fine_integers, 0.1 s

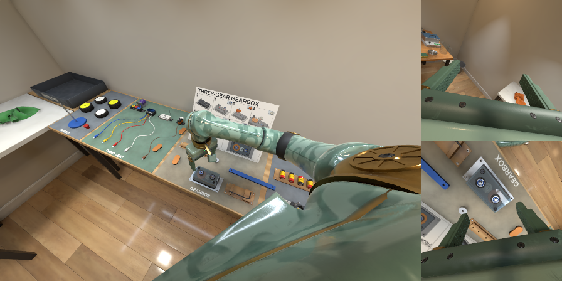R 401 -183 140, 0 1 -100, -12 99 1, 86. L 222 634 610, 32 95 -7, 91 -28 29, 110. Base. Head -31 48. Camera 105 -41 640, 57 -34 -75, -52 -85 0
40091,-18295,14006,1870,-31341,-107,8576,22168,63443,60964,-13831,-13453,-15969,11000,0,0,0,-5465,8459

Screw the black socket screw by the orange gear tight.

39005,-18422,15267,4176,-31037,-182,10176,22165,63443,60967,-13833,-13453,-15970,11000,12,5,-1,-5442,8456
